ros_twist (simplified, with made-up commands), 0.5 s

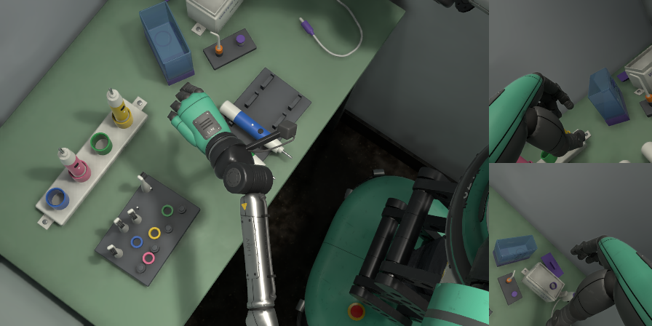R 575 -224 354, 0 0 -100, 100 0 0, 96, tips 15 -12 123, 21 106 124, 4 106 125, -13 107 122, -28 104 102. L 583 4 163, 42 -29 -86, -77 38 -50, 22, tips 15 -21 124, 15 -72 125, 6 -44 74, -10 -40 66, -21 -39 60. Base. Camera 344 348 1309, 9 -24 -97, -91 -42 2

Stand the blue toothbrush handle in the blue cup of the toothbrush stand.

right_twist: {linear: {x: 0.000, y: 0.000, z: 0.000}, angular: {x: 0.00, y: 0.00, z: 0.00}}
right_gripper: {position: 0.096}
right_thumb: {thumb_x: 0.000, thumb_y: 0.000, thumb_z: 0.000}
right_index: {index_x: 0.000, index_y: 0.000, index_z: 0.000}
right_middle: {middle_x: 0.000, middle_y: 0.000, middle_z: 0.000}
right_ring: {ring_x: 0.000, ring_y: 0.000, ring_z: 0.000}
right_little: {little_x: 0.000, little_y: 0.000, little_z: 0.000}
left_twist: {linear: {x: -0.065, y: -0.041, z: -0.009}, angular: {x: 0.59, y: -0.18, z: -0.61}}
left_gripper: {position: 0.022}
left_thumb: {thumb_x: 0.000, thumb_y: 0.000, thumb_z: 0.000}
left_index: {index_x: 0.000, index_y: 0.000, index_z: 0.000}
left_middle: {middle_x: 0.000, middle_y: 0.000, middle_z: 0.000}
left_ring: {ring_x: 0.000, ring_y: 0.000, ring_z: 0.000}
left_little: {little_x: 0.000, little_y: 0.000, little_z: 0.000}
cmd_vel: {linear: {x: 0.000, y: 0.000}, angular: {z: 0.000}}
